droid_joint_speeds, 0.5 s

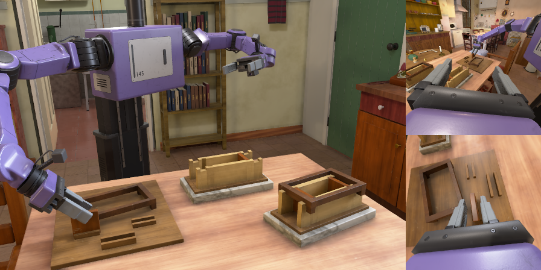R joints 101 81 47 67 136 74 -125, 484 -520 872, 34 62 -71, 87 -49 0, 33. L joints 142 90 29 126 10 -54 88, 407 157 1112, 12 -99 -7, -98 -11 -17, 94. Torso joints 765. Base. Camera 1216 -881 1311, -65 69 -32, 73 68 -3

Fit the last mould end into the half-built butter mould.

[0.07, 0.04, 0.01, 0.04, -0.09, 0.04, 0.06, 1.00, 0.00, 0.01, 0.00, 0.00, -0.01, 0.00, 0.01, 0.00, 0.000, 0.000, 0.000, 0.000]
